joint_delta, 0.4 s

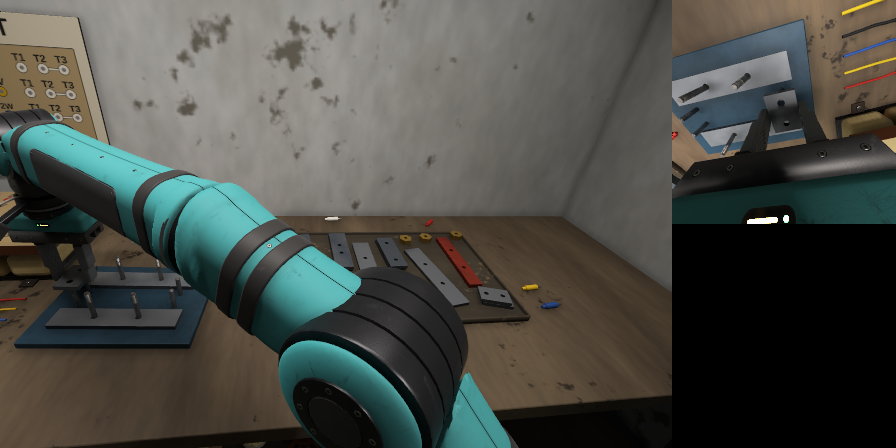R joints -64 40 49 0 91 55, 481 873 75, 1 0 -100, -17 99 0, 39. Camera 53 405 465, 87 6 -48, 11 -99 7

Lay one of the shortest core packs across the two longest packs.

R500499514500488495490
